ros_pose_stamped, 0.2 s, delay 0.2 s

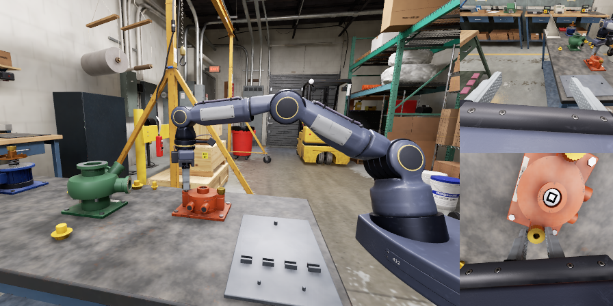R 612 -471 916, 0 1 -100, 3 100 1, 27. L 274 298 1201, 84 -48 -24, -51 -86 -7, 110. Base. Camera 682 234 1145, -30 -94 -17, -95 30 2
right_pose: {position: {x: 0.6117, y: -0.4714, z: 0.9164}, orientation: {x: -0.017, y: -1.000, z: -0.003, w: 0.001}}
right_gripper: {position: 0.0273}
left_pose: {position: {x: 0.2739, y: 0.2983, z: 1.2009}, orientation: {x: 0.753, y: -0.231, z: 0.601, w: 0.135}}
left_gripper: {position: 0.1100}
base: {forward: 0.0000, left: 0.0000, turn_left: 0.000}

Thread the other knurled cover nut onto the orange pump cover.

right_pose: {position: {x: 0.6114, y: -0.4716, z: 0.9151}, orientation: {x: -0.043, y: -0.999, z: -0.003, w: 0.001}}
right_gripper: {position: 0.0423}
left_pose: {position: {x: 0.2739, y: 0.2982, z: 1.2009}, orientation: {x: 0.753, y: -0.231, z: 0.601, w: 0.135}}
base: {forward: -0.0001, left: 0.0000, turn_left: 0.000}
